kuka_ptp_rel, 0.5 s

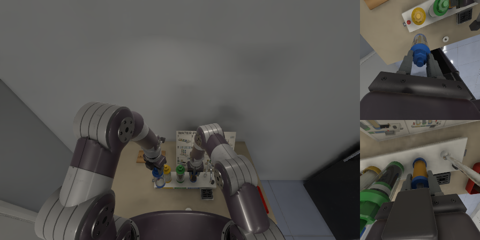R joints -15 64 22 84 -3 10 18, 433 -89 120, 0 -1 -100, 0 -100 1, 39. L joints -14 9 34 114 1 23 162, 351 117 349, -1 0 -100, -51 -86 1, 36. Torso joints 988. Base. Camera 26 1 1017, 71 1 -70, 1 -100 0

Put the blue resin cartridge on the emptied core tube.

R: PTP_REL {A1 -0.09, A2 0.21, A3 -0.04, A4 -0.23, A5 0.06, A6 0.12, A7 0.01}
R: GRIP(56.1)
L: GRIP(0.0)
